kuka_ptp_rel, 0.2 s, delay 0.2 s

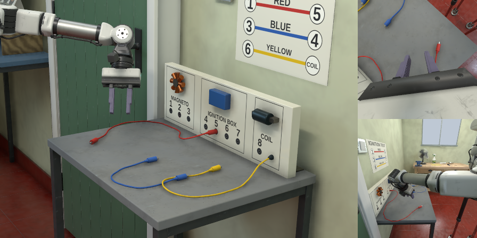R joints -58 89 98 96 61 81 90, 697 0 896, -29 -42 -86, -83 56 1, 36. Torso joints 672. Base. Camera -94 -1470 1405, 54 79 -31, 83 -56 2

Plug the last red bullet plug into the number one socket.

PTP_REL {A1 0.10, A2 -1.35, A3 2.24, A4 -1.21, A5 0.47, A6 2.83, A7 6.27}
